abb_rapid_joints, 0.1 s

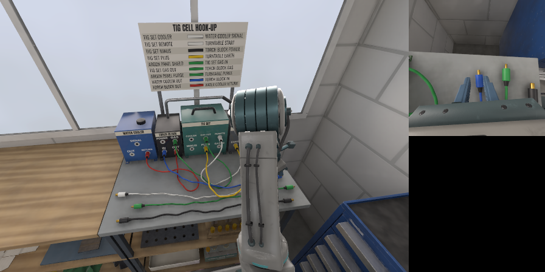R joints 2 31 -30 116 -27 23 82, 476 -307 45, 5 -49 -87, -99 -11 0, 26. Torso joints 478. Base. Head -11 37. Camera 10 134 654, 79 -15 -60, -18 -98 0
MoveAbsJ [1.8,30.8,-29.9,115.7,-27.0,22.7,81.7], vmax, fine, tool0;
g_MoveTo 26.1;
Set_torso [477.7];
Set_base [0.0,0.0,0.0];
Set_head [-10.6,36.7];

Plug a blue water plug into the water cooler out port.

MoveAbsJ [1.6,31.0,-30.0,115.7,-26.9,22.6,81.9], vmax, fine, tool0;
Set_base [0.2,0.0,0.0];
